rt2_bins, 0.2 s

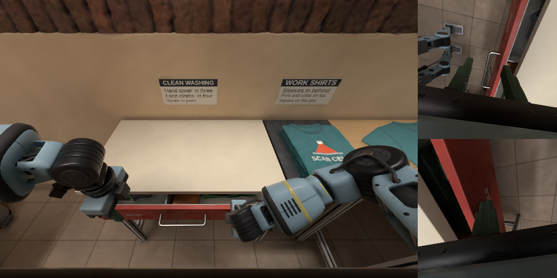R 378 -100 770, 43 0 -90, -90 0 -43, 0. L 329 243 960, 1 0 -100, 100 -2 1, 48. Base. Head 0 44. Camera 138 0 1411, 72 0 -69, 0 -100 0

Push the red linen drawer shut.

0 152 128 128 128 111 129 255 128 128 128 128 128 128 143 128 128 128 128 128
